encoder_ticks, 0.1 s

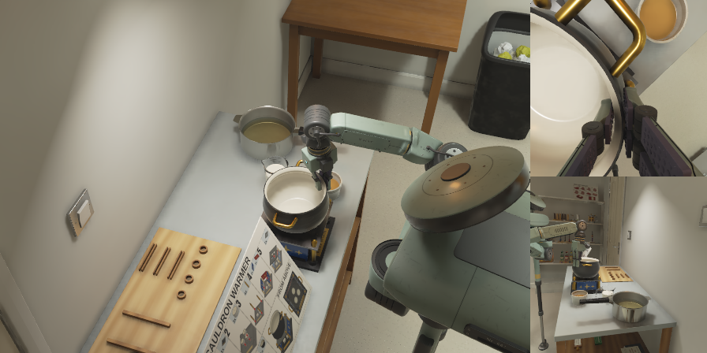R joints 94 110 -65 113 -65 109 58, 542 -232 198, -7 -11 -99, -53 -84 13, 9. Torso joints 610. Base. Camera 46 905 1506, 36 -59 -72, -86 -51 -1
3118,3296,1306,3337,1304,3292,2713,9,610,0,0,2048

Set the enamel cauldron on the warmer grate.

3122,3291,1314,3334,1310,3290,2709,0,610,0,0,2048
